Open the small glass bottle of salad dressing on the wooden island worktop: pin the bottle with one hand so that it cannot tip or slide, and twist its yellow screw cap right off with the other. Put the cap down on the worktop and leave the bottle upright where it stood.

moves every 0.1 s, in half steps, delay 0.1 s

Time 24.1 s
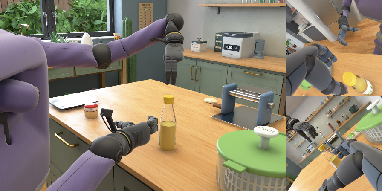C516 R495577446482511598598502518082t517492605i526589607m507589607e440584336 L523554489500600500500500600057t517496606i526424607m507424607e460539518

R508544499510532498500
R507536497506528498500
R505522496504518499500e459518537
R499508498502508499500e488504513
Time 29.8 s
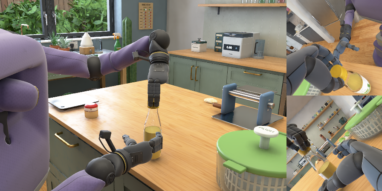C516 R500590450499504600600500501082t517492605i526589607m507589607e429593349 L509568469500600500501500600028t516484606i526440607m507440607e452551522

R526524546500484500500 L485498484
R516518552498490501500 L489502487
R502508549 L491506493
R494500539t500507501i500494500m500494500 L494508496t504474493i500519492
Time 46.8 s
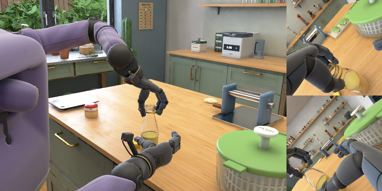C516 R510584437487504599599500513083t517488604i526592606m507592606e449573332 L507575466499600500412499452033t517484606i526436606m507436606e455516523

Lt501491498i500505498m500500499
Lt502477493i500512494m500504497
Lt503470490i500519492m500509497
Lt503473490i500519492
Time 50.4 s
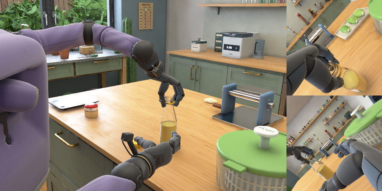C516 R510584437487505599599500513083t517488604i526592606m507592606e449573332 L523575489499600499412499452027t516482605i526439606m507439606e448519530

Lm500483500
Lt500511500i500489500m500489500
Lt500503500i500497500m500497500
hold
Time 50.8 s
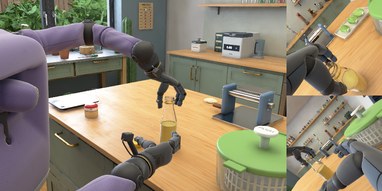C516 R510584437487505599599500513083t517488604i526592606m507592606e449573332 L523576489499600499412499452058t516497605i526423606m507423606e448519530

Lt500499500
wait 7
L497492499
L497476499
L496454500
L493428505
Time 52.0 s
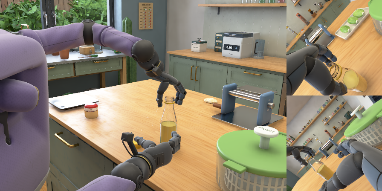C516 R510584437487505599599500513083t517488604i526592606m507592606e449573332 L523574489499600499412499452057t516496605i526423606m507423606e447519531

L492410512
L486410531
L480420548e467480519
L481438546
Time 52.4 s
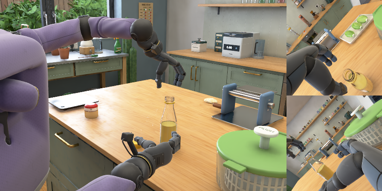C516 R510584437487504599599500513083t517488604i526592606m507592606e449573332 L522557493499600499412499452057t516496605i526423606m507423606e443515533

L485456534
L493478516
L497490503
L497496497502502499500
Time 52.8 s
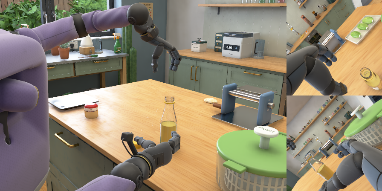C516 R510584437487504599599500513083t517488604i526592606m507592606e449573332 L519547501499600499412499452057t516496605i526423606m507423606e438513536

L497496497
hold
hold
hold
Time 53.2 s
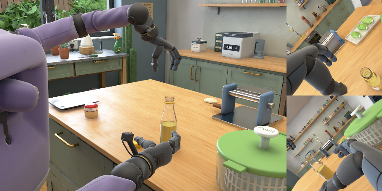C516 R510584437487505599599500513083t517488604i526592606m507592606e449573332 L519547501499600500412499453057t516496605i526423606m507423606e438513536

hold
hold
hold
hold
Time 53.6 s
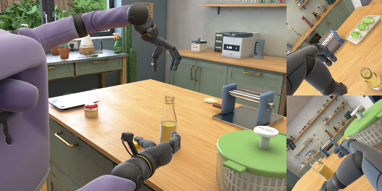C516 R510584437487505599599500513083t517488604i526592606m507592606e449573332 L519547501499600500412499453057t516496605i526423606m507423606e438513536

hold
hold
hold
hold
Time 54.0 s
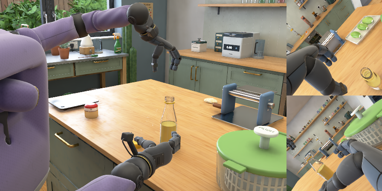C516 R510584437487505599599500513083t517488604i526592606m507592606e449573332 L519547501499600500412499453057t516496605i526423606m507423606e438513536

done
